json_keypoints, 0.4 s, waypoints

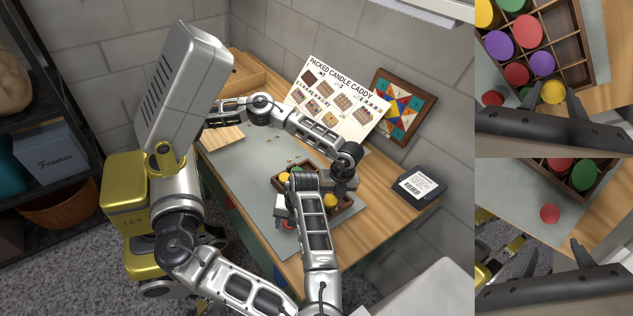R 347 -147 119, 0 0 -100, 89 -45 0, 62. L 523 -64 84, 0 0 -100, 96 -29 0, 46. Base. Camera 117 -467 818, 15 65 -74, 97 -23 -1
{"right": {"points": [346.8, -147.6, 238.8, 309.9, -129.0, 118.9, 383.3, -165.6, 118.7]}, "left": {"points": [522.2, -64.4, 204.0, 554.2, -73.8, 84.1, 491.1, -54.9, 83.8]}, "base": [0.0, 0.0, 0.000]}

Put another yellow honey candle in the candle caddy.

{"right": {"points": [346.6, -147.7, 238.8, 309.9, -129.0, 118.9, 383.2, -165.8, 118.7]}, "left": {"points": [522.0, -64.5, 183.4, 549.4, -72.6, 63.5, 495.7, -56.5, 63.3]}, "base": [-0.1, 0.0, 0.000]}
